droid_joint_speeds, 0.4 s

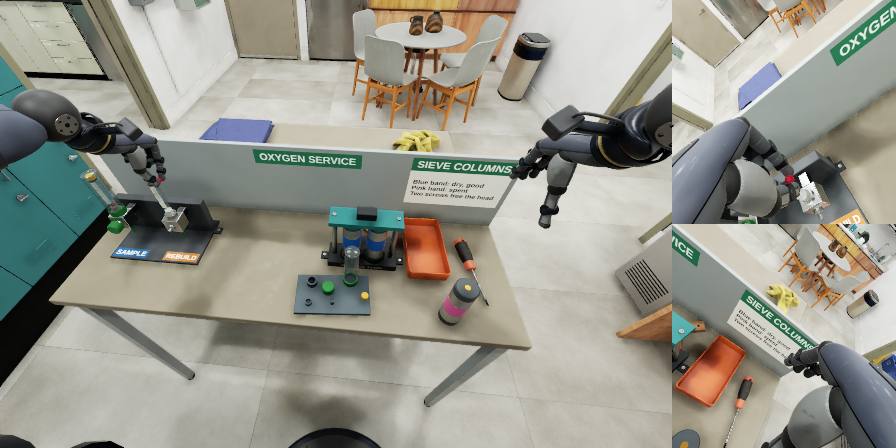R joints 65 63 -41 121 -115 93 -134, 504 -289 1203, 0 0 -100, 100 0 0, 96, tips 15 -12 123, 21 106 124, 4 106 125, -13 107 122, -28 104 102. L joints 106 72 -109 90 83 -51 20, 592 444 1121, 0 -1 -100, -100 2 0, 1, tips 15 -35 125, 16 -56 126, 6 -44 66, -10 -42 59, -22 -41 54. Torso joints 805. Base. Camera 129 7 1515, 67 5 -74, 8 -100 0

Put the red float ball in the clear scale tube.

[0.00, 0.00, 0.00, 0.00, 0.00, 0.00, 0.00, 0.00, 0.000, 0.000, 0.000, 0.000, 0.000, 0.000, 0.000, 0.000, 0.000, 0.000, 0.000, 0.000, 0.000, 0.000, 0.000, 0.00, -0.03, 0.07, -0.28, 0.07, -0.07, -0.10, 1.00, 0.000, 0.000, 0.000, 0.000, 0.000, 0.000, 0.000, 0.000, 0.000, 0.000, 0.000, 0.000, 0.000, 0.000, 0.000, 0.000, 0.000, 0.000, 0.000]
